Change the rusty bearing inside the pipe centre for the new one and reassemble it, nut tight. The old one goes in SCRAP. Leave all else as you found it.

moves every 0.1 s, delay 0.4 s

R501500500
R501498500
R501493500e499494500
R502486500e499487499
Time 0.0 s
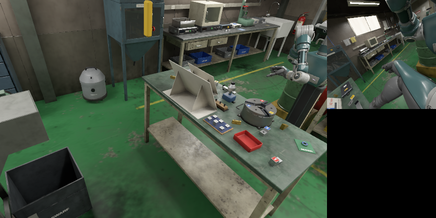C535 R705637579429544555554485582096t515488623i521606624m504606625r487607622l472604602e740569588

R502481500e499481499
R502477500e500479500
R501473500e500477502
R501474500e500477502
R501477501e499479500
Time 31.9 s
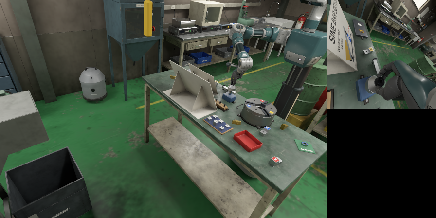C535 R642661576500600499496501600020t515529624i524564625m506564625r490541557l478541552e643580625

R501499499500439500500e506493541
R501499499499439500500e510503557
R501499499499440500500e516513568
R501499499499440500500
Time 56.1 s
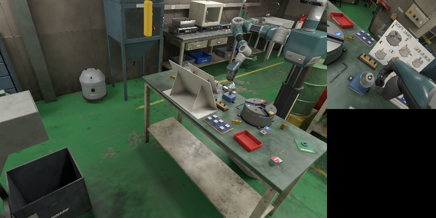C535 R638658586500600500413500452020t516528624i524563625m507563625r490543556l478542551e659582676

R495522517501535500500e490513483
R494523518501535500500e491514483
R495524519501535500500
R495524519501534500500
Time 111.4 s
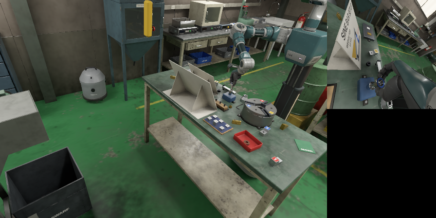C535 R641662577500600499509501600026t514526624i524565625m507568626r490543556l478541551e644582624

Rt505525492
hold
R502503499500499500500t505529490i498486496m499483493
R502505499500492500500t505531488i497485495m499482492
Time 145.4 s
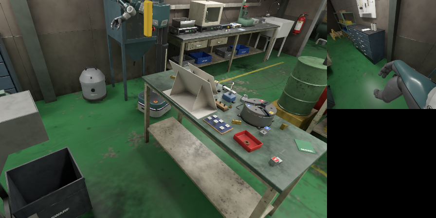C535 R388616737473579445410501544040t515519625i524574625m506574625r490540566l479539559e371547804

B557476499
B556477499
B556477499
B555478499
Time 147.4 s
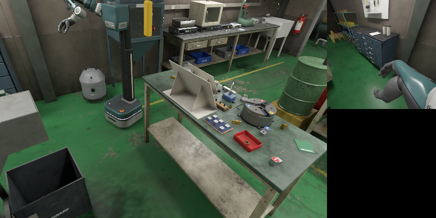C535 R292616681473579445411501546040t515519625i524574625m506574625r490540566l479539559e278547750

B508497500
B504498500
B503499502
B505498509
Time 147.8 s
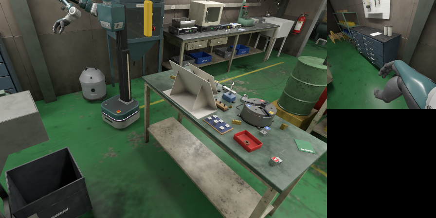C535 R284616678473579445411501546040t515519625i524574625m506574625r490540566l479539559e271547746

B512496520
B519493533
B526491544
B532490554
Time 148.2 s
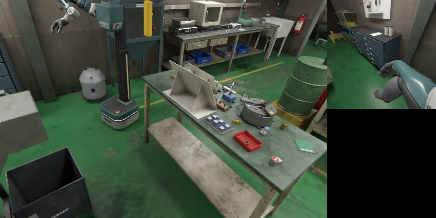C535 R283615676473579445411501545040t515519625i524574625m506574625r490540566l479539559e269547744

B537489562
B540488569
B543487574
B545487577
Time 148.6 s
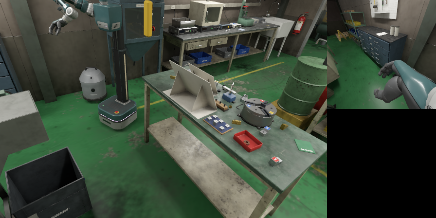C535 R285616658480579442406501534040t515519625i524574625m506574625r490540566l479539559e263547724

B547487579
B547487580
B546487579
B544487576
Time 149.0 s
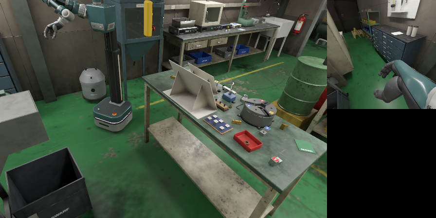C535 R292616631491579439401501516040t515519625i524574625m506574625r490540566l479539559e258547687

B541488570
B537489564
B532490556
B526491546
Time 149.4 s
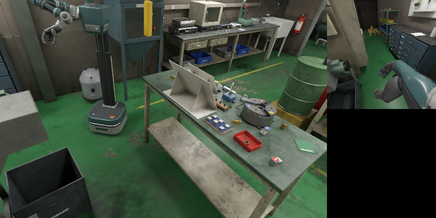C535 R307616599506579439400501492040t515519625i524574625m506574625r490540566l479539559e261547647

B520493535
B514495525
B508497514
hold
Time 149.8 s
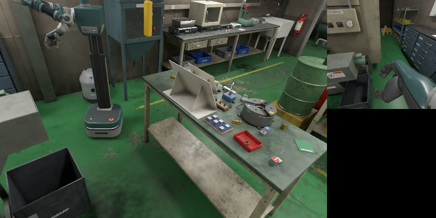C535 R324616578517579441403501474040t515519625i524574625m506574625r490540566l479539559e269546619

hold
hold
hold
hold
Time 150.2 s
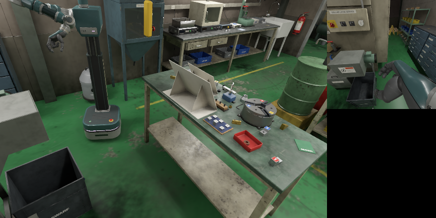C535 R331616572520579442405501468040t515519625i524574625m506574625r490540566l479539559e273546611

R507510501500506500500t500503500i500497500m500498500
R514521504499513500500t500506499i500498500
R523532504499519501500t501517497i499493499m500493499r500500498l500500498e552518471
R528541505499524501500t500503500i500498500m500499500r500499500l501500500e566518473
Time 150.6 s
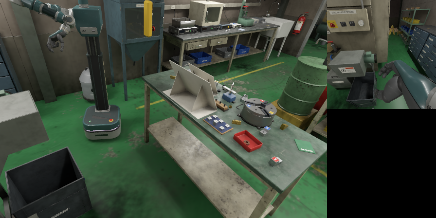C535 R331615572520579442405501468040t515519625i524574625m506574625r490540566l479539559e272547611

R530547506499527501500t500495501i500501501r500500501l500500501e570526477
R531549506499529501500i500503501m500502501l500500501
R531549506499530500500i500501500
R530549505499529500500
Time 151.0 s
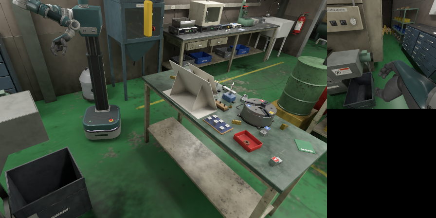C535 R338628573504578438400500494024t516531623i523569625m506569625r490540565l479539558e294553601

R529547505499527500500
R527542504498524500500
R521532504499519500500
R514522503499513500500e508546504
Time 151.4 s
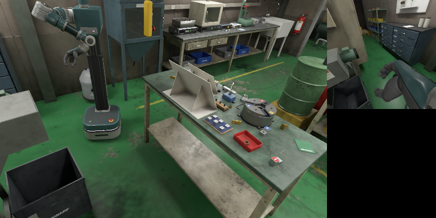C535 R349647575480578440405500531034t515522624i523571626m506572625r490540566l478539560e319572595

R507511502499507500500e499536502
hold
R499499500
hold
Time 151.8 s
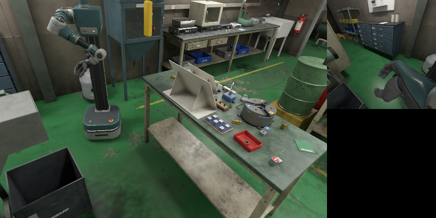C535 R359664577461577449421500562034t515522625i523571625m506572625r490540566l478539560e330591597

hold
hold
R500500500
hold
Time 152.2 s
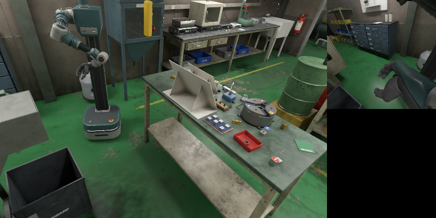C535 R359665577459576450423501564034t515522625i523571625m506572625r490540566l478539560e329595597

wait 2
Re503493501
Re511482501
R500499501500500500500e517472503
Re519472504
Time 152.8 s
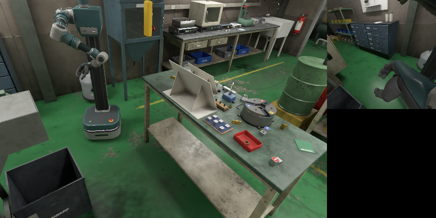C535 R359665577460576450423501563034t515522625i523571625m506572625r490540566l478539560e329595597

hold
hold
hold
hold
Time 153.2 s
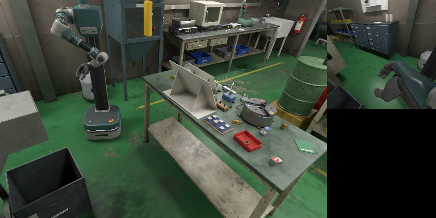C535 R359665577460576450423501563034t515522625i524571625m506572625r490540566l478539560e335585599

hold
hold
B502501499
B508504497
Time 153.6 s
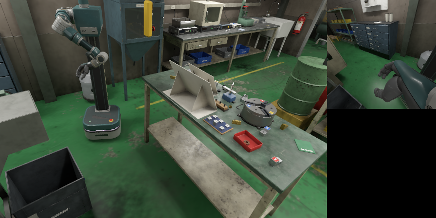C535 R359665577460577450423501563034t515522625i524571625m506572625r490540566l478539560e336584599

B519509494
B529515490
B538519488
B543521486
B546522486
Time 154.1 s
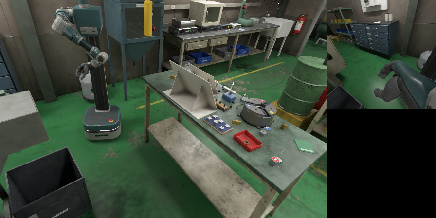C535 R360665573459577450423501564034t515522625i524571625m506572625r490540566l478539560e337584596

B545521486
B541519487
B535516488
B527513491
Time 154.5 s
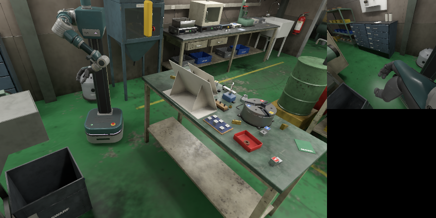C535 R367665554457577452426500567034t515522625i524571625m506572625r490540566l478539560e344585580

B517509494
hold
hold
hold
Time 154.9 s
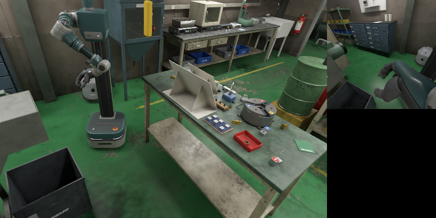C535 R370665542456577454428500570034t515522625i524571625m506572625r490540566l478539560e349584566

hold
hold
hold
hold
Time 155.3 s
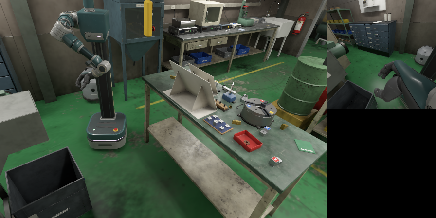C535 R371665541455576453428501570034t515522625i524571625m506572625r490540566l478539560e350584564

hold
hold
hold
R500500501
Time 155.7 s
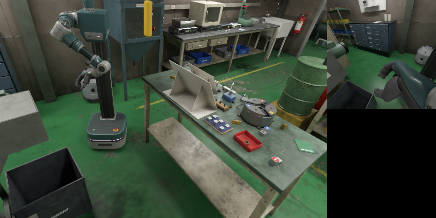C535 R371665540455577454428501570034t515522625i524571625m506572625r490540566l478539560e350584564

R500503501
R500506501e500507500
R501510501e500512500
R501512501e500515500
R500515501e500517500
R500518501e501519500
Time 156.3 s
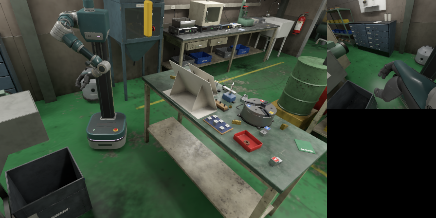C535 R371667540455577454428501570034t515522625i524571625m506572625r490540566l478539560e350586564

R500522501e501523500
R501524501e501525500
R500527501e501527500
R500527501e501527500
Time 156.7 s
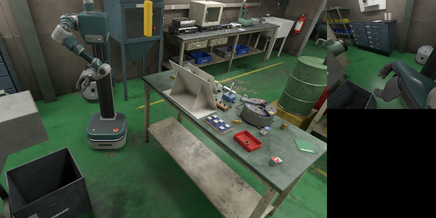C535 R371672540455577454428501570034t515522625i524571625m506572625r490540566l478539560e350593564

R500525501e501525500
R501521501e500523500
R501521501e500523500
R500522501e500524500
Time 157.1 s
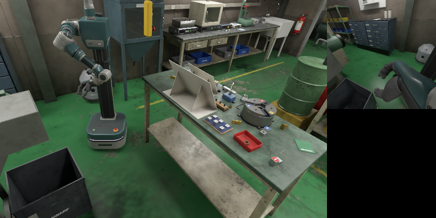C535 R371683540455577454428501570034t515522625i524571625m506572625r490540566l478539560e350603564

R500522501e500523500
R500522501e500523500
R500522501e500524500
R500519501e500521500
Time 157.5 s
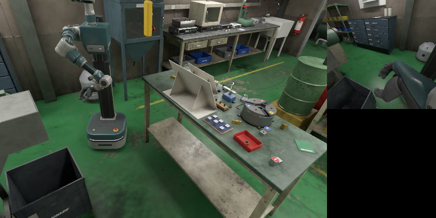C535 R371693540455577454428501570034t515522625i524571625m506572625r490540566l478539560e350613564

R500516501e501517500
R501519501e501520500
R501523501e501524500
R500522501e500523500
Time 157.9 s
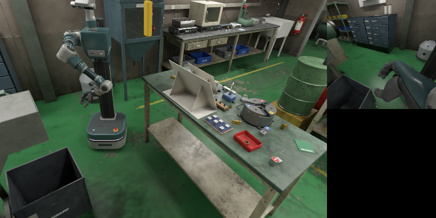C535 R371703540455577454428500570034t515522625i524571625m506572625r490540566l478539560e350623564

R500522501e500523500
R500523501e500524500
R500524501e500525500
R500523501e500525500
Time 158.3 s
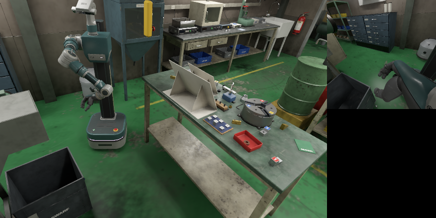C535 R371712540455577454428501570034t515522625i524571625m506572625r490540566l478539560e350631565

R500520501e500522500
R500517501e501518500
R501518501e501520500
R501521501e500523500
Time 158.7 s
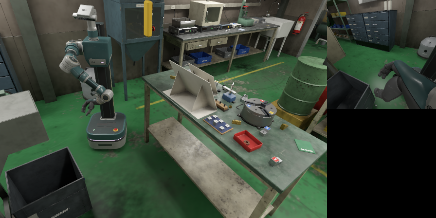C535 R371721540455577454428501570034t515522625i524571625m506572625r490540566l478539560e350641564

R500523501e500524500
R500522501e500523500
R500523501e500524500
R500524501e501525500
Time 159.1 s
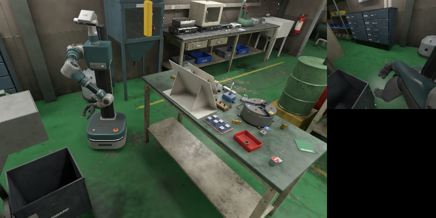C535 R371730541455577454428501570034t515522625i524571625m506572625r490540566l478539560e350650564

R500524500e501525500
R501522500e500524500
R500522501e500524500
R500518501e500519500
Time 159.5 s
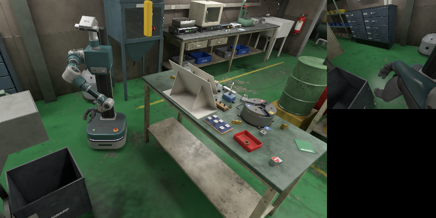C535 R371740541455577454428501570034t515522625i524571625m506572625r490540566l478539560e350660564

R500518501e500519500
R501520501e500522500
R500522501e500523500
R500521500e500522500
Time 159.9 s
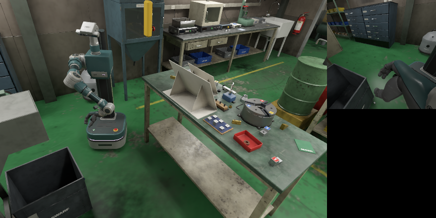C535 R371750541455577454428500570034t515522625i524571625m506572625r490540566l478539560e350669564

R500518501e500520499
R500515501e499518500
R500511501e499514499
R500508500
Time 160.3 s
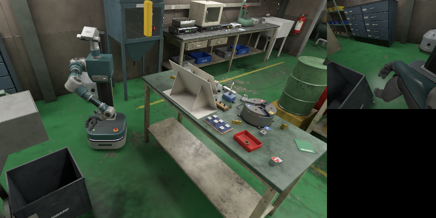C535 R371758541455577454428501570034t515522625i524571625m506572625r490540566l478539560e350678564

R501505500e501506500
R501503501
hold
hold
